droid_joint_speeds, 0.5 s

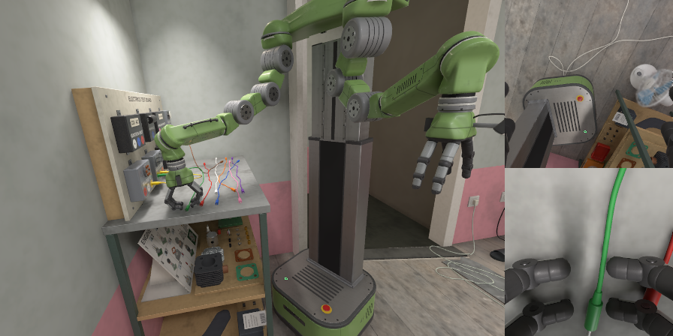R joints -4 31 25 29 37 -108 -117, 612 -151 849, -7 4 -100, -90 42 8, 25, tips 18 -20 130, 18 21 131, -18 21 131, -18 -20 130. L joints 61 -43 89 69 114 155 -135, 240 479 1001, 0 -1 -100, 99 -14 0, 126, tips 18 74 147, 18 -74 147, -18 -74 147, -18 74 147. Torso joints 782. Base. Camera 876 598 1199, -58 -76 -28, -78 62 -7

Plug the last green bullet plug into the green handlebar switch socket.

[0.00, -0.01, 0.01, 0.01, 0.00, -0.01, 0.00, 0.88, 0.000, 0.010, -0.001, 0.000, -0.010, 0.000, 0.000, -0.011, 0.001, 0.000, 0.012, 0.000, 0.00, 0.00, 0.00, 0.00, 0.00, 0.00, 0.00, 0.00, 0.000, 0.000, 0.000, 0.000, 0.000, 0.000, 0.000, 0.000, 0.000, 0.000, 0.000, 0.000, 0.000, 0.000, 0.000, 0.000]
